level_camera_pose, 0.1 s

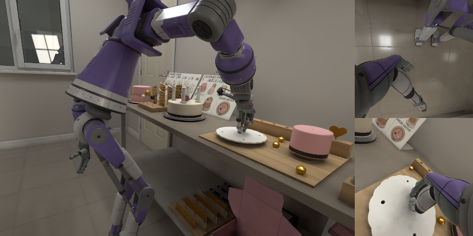R 288 227 785, 0 100 0, 63 0 78, 18, tips 15 31 124, 24 63 125, 6 64 125, -10 40 66. L -541 545 980, -22 40 -89, -25 -90 -35, 96, tips 15 12 123, 21 -106 124, 4 -106 125, -13 -107 122. Base. Camera 1079, 1 24 97, 100 -6 0
R572557446500600500563500578018t500500500i500500500m500500500r500500500 L365636495478540411475410465096t500500500i500500500m500500500r500500500 B500500500

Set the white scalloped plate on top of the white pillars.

R572557446500600500563500577017t500499500i500501500m501500500r499500501
